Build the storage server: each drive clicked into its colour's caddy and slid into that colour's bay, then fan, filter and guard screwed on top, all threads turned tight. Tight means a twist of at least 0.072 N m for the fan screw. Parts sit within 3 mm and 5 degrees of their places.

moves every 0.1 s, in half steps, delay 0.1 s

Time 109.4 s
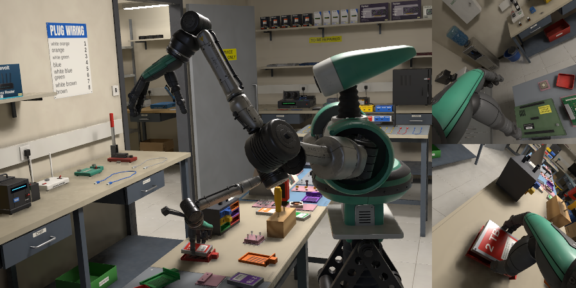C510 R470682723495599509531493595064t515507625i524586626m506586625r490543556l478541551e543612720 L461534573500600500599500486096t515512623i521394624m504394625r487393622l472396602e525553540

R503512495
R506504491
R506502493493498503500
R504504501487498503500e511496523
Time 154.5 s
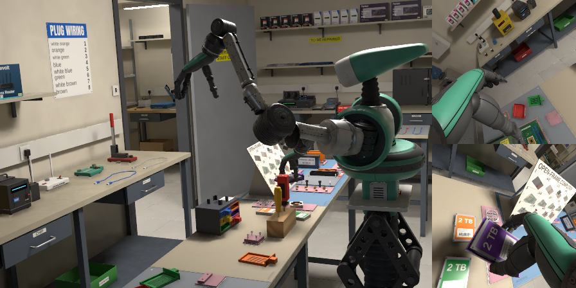C510 R571648837500600500446500584071t515504625i524589625m506589625r490543556l478542551e666572814 L478534664500600501592500460096t515512623i521394624m504394625r487393622l472396602e532553617

B508536500
B506525500
B504514500
Rt504543492i498477498
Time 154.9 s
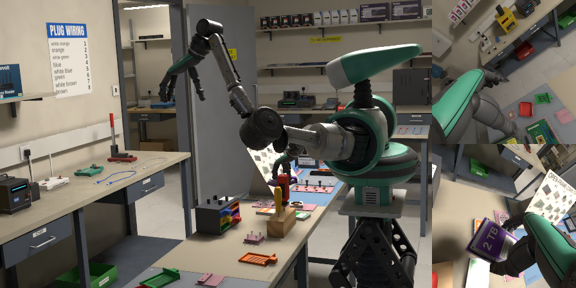C510 R564648827500600500446500584071t515504625i524589625m506589625r490543556l478542551e659572805 L470534654500600501592500460096t515512623i521394624m504394625r487393622l472396602e524553607

hold
hold
hold
hold
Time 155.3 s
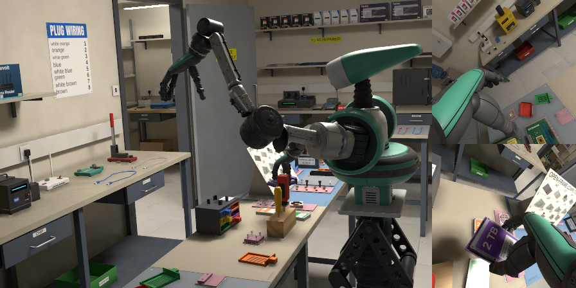C510 R564649829500600500446500584071t516504625i524589625m506589625r490543556l478542551e659572805 L472534656500600500592500460096t515512623i521394624m504394625r487393622l472396602e524553607

hold
hold
hold
hold
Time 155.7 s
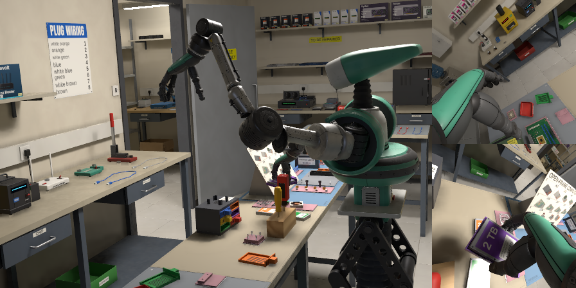C510 R564648828500600500446500584071t516504625i524589625m506589625r490543556l478542551e659572805 L471534655500600500592500460096t515512623i521394624m504394625r487393622l472396602e524553607

hold
R492474490
R483448477
R473424467t502543492
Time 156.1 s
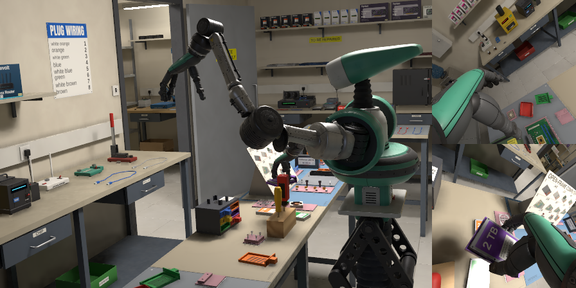C510 R562643826500600500446500584071t516504625i524589625m506589625r490543556l478542551e659571805 L471534656500600500592500460096t515512623i521394624m504394625r487393622l472396602e524553607

R464414459500502500500
R455406448500508500500
R445410436500516500500
R432434423498530500500
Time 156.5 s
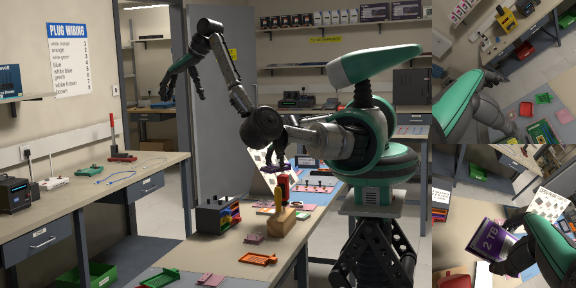C510 R554625816499600500451499587071t516504625i524589625m506589625r490543556l478542551e651576807 L471534655500600500592500460096t515512623i521394624m504394625r487393622l472396602e524553607

R420464412498544500500e352574509
R415490404500554500500
R417510407500558500500e332542473
R436548423500562500500e361500470
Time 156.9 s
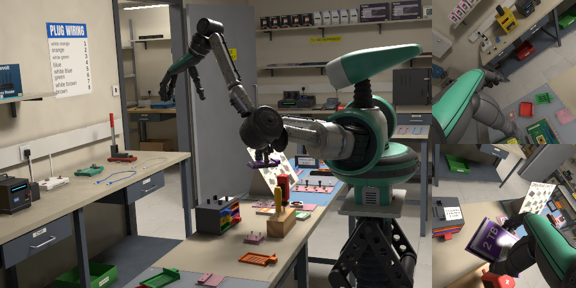C510 R537622797500600499486501599071t516504625i524589625m506589625r490543556l478542551e619589805 L471534655500600500592500460096t515512623i521394624m504394625r487393622l472396602e524553607

R458578451502564500500t501543492e401478475
R481596477501558502500e432498474
R494600492500550502500e453518475
R499590498500542502500e466514480
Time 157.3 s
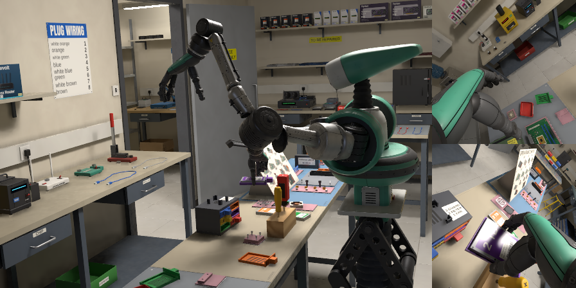C510 R531641790499600500527500596071t515504625i524589625m506589625r490543556l478542551e603589800 L471534655500600500592500460096t515512623i521394624m504394625r487393622l472396602e524553607

R500574500500534502500e473502485
R500554500500526502500e480506487
R502540500500518500500e486514489
R500522498500510500500
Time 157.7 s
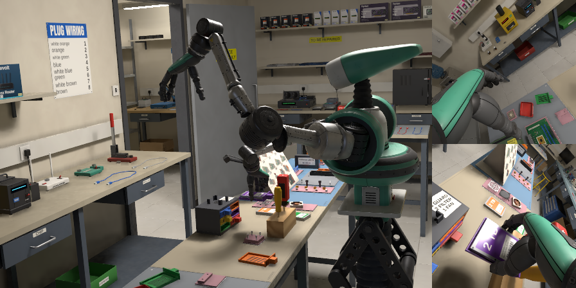C510 R531654790499600501546500589071t514504625i524589625m506589625r490543556l478542551e598591796 L471534655500600500592500460096t515512623i521394624m504394625r487393622l472396602e524553607

hold
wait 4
R500496498
hold
R500496498
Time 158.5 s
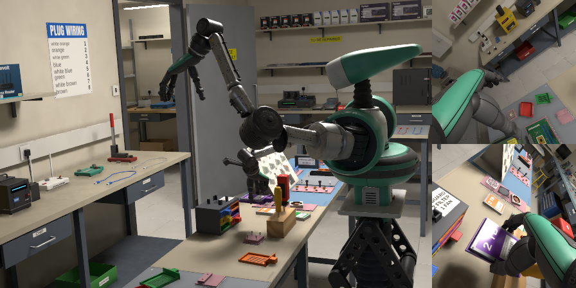C510 R531655790499600501548500588071t514504625i524589625m506589625r490543556l478542551e598591796 L471534655500600500592500460096t515512623i521394624m504394625r487393622l472396602e524553607

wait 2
R495512503
R490526508499500498500
R487536511497502495500
R485540513497502495500
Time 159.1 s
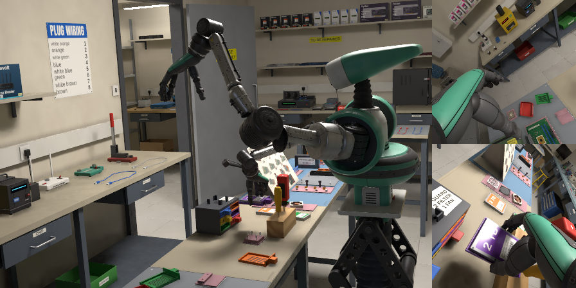C510 R530659791500600500548500588071t514504625i524589625m506589625r490543556l478542551e596593794 L471534655500600500592500460096t515512623i521394624m504394625r487393622l472396602e524553607

R485544511497500497500
R485542513497500497500t504543492
R483536512497500497500
R483530510499500498500
